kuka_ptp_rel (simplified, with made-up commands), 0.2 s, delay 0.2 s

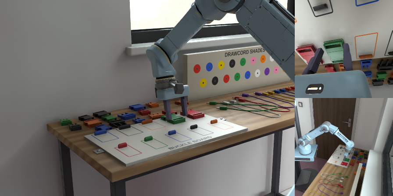R joints 23 46 9 83 -27 75 -14, 591 -163 836, -19 7 -98, 33 95 0, 55. Torso joints 429. Base. Camera -1 738 1160, 58 -78 -24, -80 -60 -3

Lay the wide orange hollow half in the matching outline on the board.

PTP_REL {A1 0.92, A2 0.00, A3 4.16, A4 -0.50, A5 -2.54, A6 -3.09, A7 -12.67}
